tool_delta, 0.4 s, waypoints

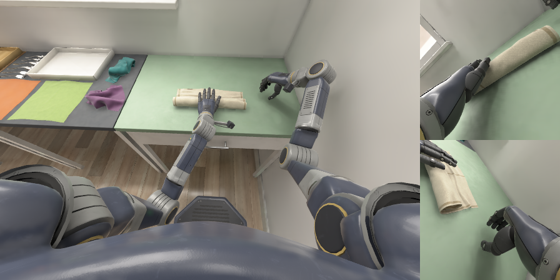R 277 485 540, -10 98 14, -57 -17 81, 39, tips 15 20 124, 21 74 125, 4 74 125, -12 75 122, -28 77 110. L 4 550 486, 3 86 51, -3 51 -86, 29, tips 56 -104 74, 27 -143 97, 5 -153 102, -17 -145 98, -40 -123 85. Base. Head 3 60. Camera 1334, 0 87 49, 100 0 0

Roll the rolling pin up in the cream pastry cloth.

R500501500500500500499t500499500i500499500m500499500r500500500l500500500 L498496509499500501502t500502504i500501501m499499499r500500500l500500500 B500500500 E501500
